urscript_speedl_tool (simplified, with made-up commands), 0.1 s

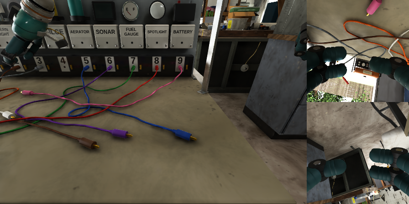R 343 61 311, 0 74 67, -93 -25 27, 26, tips 0 -22 129, 12 21 131, -12 21 131. L -383 85 406, -67 74 2, 15 17 -97, 25, tips 0 22 129, 12 -21 131, -12 -20 131. Base. Head 0 29. Camera 192, 0 48 88, 100 0 0

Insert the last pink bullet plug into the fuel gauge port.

right: speedl(in_tool([0.000, 0.000, 0.000, 0.00, 0.00, 0.00]), a=5)
right: rq_move(203)
right: set_thumb([0.000, 0.000, 0.000])
right: set_index([0.000, 0.000, 0.000])
right: set_middle([0.000, 0.000, 0.000])
left: speedl(in_tool([0.105, 0.029, 0.138, 0.00, 0.00, 0.00]), a=5)
left: rq_move(203)
left: set_thumb([0.000, 0.000, 0.000])
left: set_index([0.000, 0.000, 0.000])
left: set_middle([0.000, 0.000, 0.000])
set_base([0.000, 0.000, 0.00])
set_head([0.00, 0.00])
